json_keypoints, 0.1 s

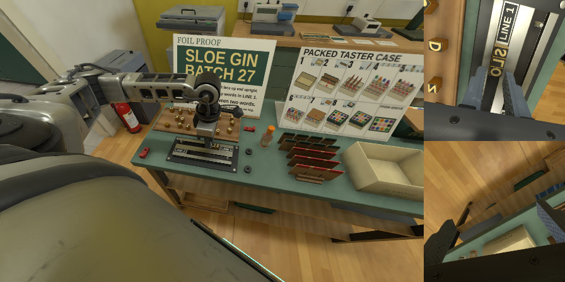R 286 -339 256, 0 0 -100, 0 100 0, 110. L 363 209 55, 0 0 -100, -94 -34 0, 25. Base. Head 31 52. Camera 104 39 453, 53 32 -79, 52 -85 0
{"right": {"points": [285.6, -339.2, 375.9, 285.6, -404.2, 255.9, 285.6, -274.2, 255.9]}, "left": {"points": [362.6, 208.8, 175.0, 342.1, 201.2, 55.0, 384.0, 216.3, 55.1]}, "base": [0.0, 0.0, 0.000], "head": [0.550, 0.907]}

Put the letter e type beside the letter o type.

{"right": {"points": [285.9, -338.9, 375.9, 285.9, -404.0, 255.9, 285.9, -274.0, 255.9]}, "left": {"points": [384.7, 215.7, 187.7, 363.1, 212.2, 67.6, 407.1, 219.1, 67.7]}, "head": [0.549, 0.907]}
